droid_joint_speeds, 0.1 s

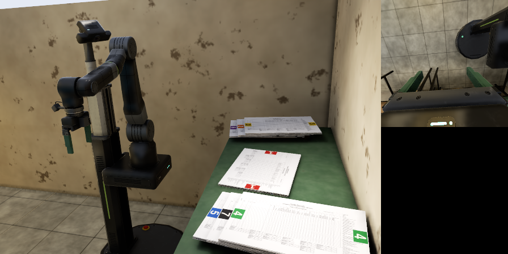R joints 87 18 80 0 80 -86, 18 -445 1114, 0 -3 -100, 1 100 -3, 110. Torso joints 433. Base. Camera 777 -1440 1562, -28 90 -33, 96 28 -6

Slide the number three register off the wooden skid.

[-0.19, -0.09, 0.09, 0.04, -0.14, 0.24, 0.00, 0.000, 0.000, 0.000, 0.00]
